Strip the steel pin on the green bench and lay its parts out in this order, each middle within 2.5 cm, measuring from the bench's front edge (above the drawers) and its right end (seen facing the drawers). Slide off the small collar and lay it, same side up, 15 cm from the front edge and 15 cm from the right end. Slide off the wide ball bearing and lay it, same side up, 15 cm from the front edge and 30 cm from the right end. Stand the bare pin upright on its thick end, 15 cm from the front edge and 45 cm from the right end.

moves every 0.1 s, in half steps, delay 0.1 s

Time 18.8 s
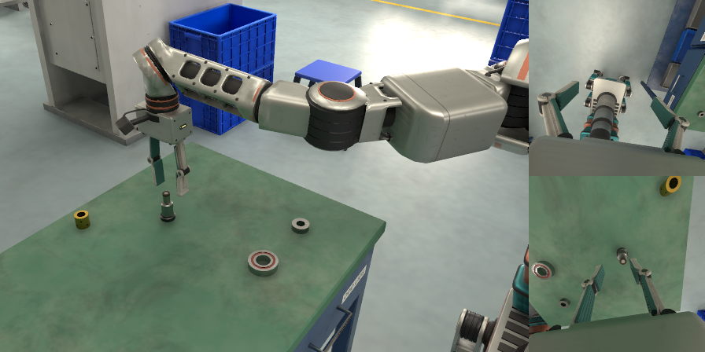C534 R458653470502600500418501557056e534593437 L627604347500600500418500557144e700553307

hold
hold
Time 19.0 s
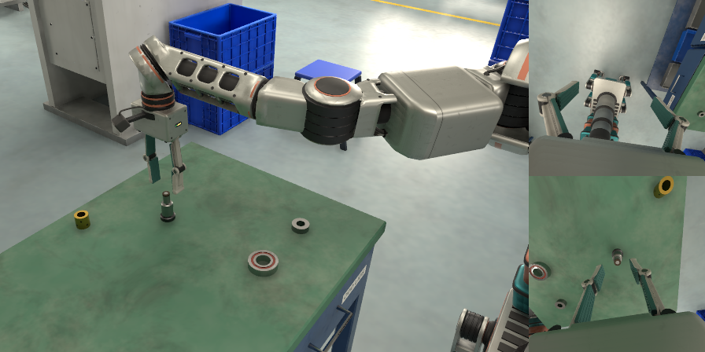C534 R456653471501600500418501557056e534593439 L627604347500600500418500557144e700553307

hold
hold
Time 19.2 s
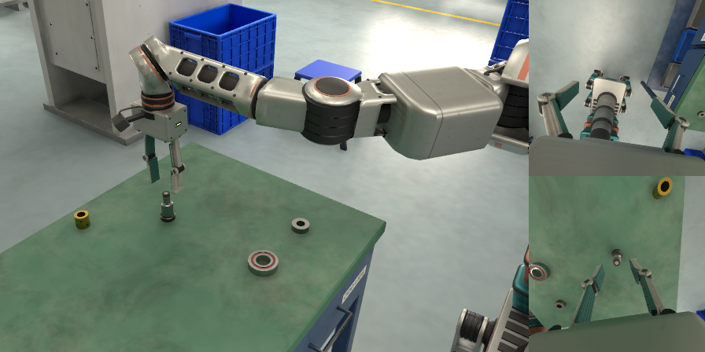C534 R456653471500600500418500557056e534593439 L627604347500600500418500557144e700553307

R500512500
R500526500
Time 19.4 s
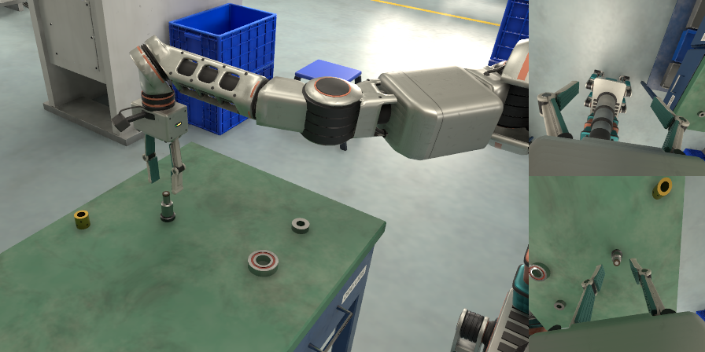C534 R456653471500600500418500557056e534593439 L627604347500600500418500557144e700553307

R500550500
R498568501
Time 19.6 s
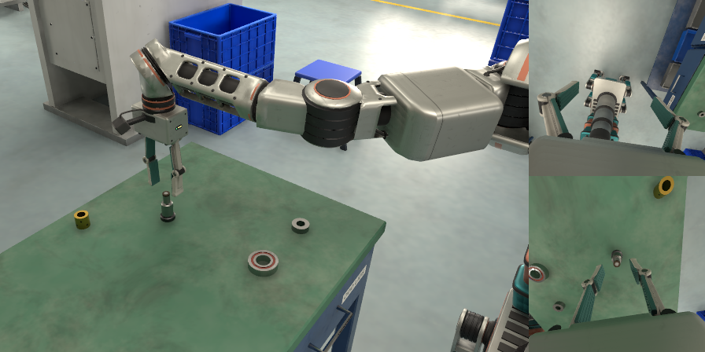C534 R456655471500600500418500557056e534594439 L627604347500600500418500557144e700553307

R498574501
R498568501
